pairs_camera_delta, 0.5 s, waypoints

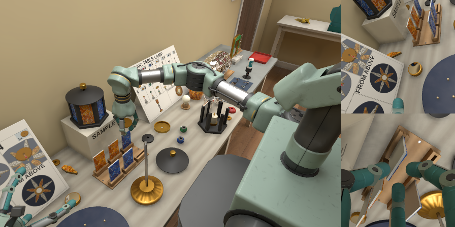R -187 65 956, -5 79 61, 83 37 -42, 24, tips 0 -20 146, 17 10 146, -17 10 147. L -327 214 570, 12 -33 94, 99 14 -8, 142, tips 0 82 147, 71 -41 147, -71 -41 147. Base. Camera 767, 4 -80 -60

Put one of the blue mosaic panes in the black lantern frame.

R: position x=-1 y=+26 z=+21 grip=-9 thumb thumb_x=+0 thumb_y=+4 thumb_z=+0 index index_x=-4 index_y=-2 index_z=+0 middle middle_x=+5 middle_y=-3 middle_z=+0 | L: position x=+0 y=+0 z=+0 rotation rx=+0.0 ry=-0.1 rz=+0.1 | base forward=+0 left=+0 turn_left=+0.0
